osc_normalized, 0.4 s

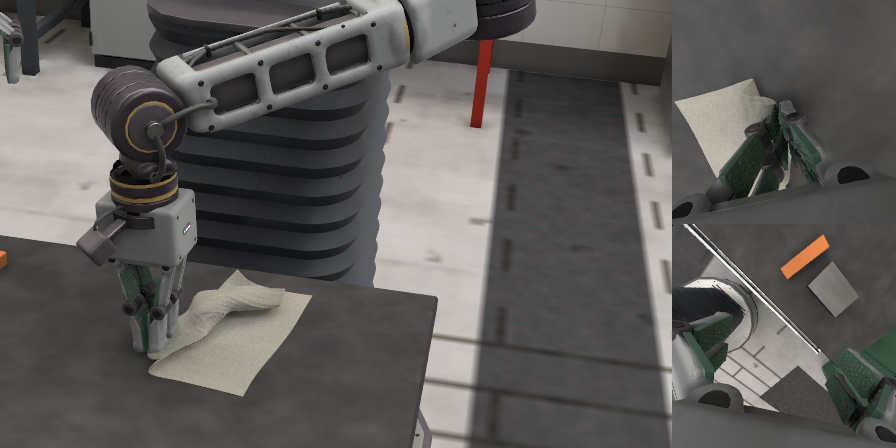R 487 -268 187, 0 0 -100, 47 -88 0, 112. L 658 16 18, 1 5 -100, -9 -99 -5, 3. Camera 1568 323 650, -87 -12 -47, -17 98 6

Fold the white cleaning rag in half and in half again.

[0.000, 0.000, 0.000, 0.000, 0.000, 0.000, -1.00, 0.006, 0.005, -0.001, 0.007, 0.001, 0.000, 0.92]
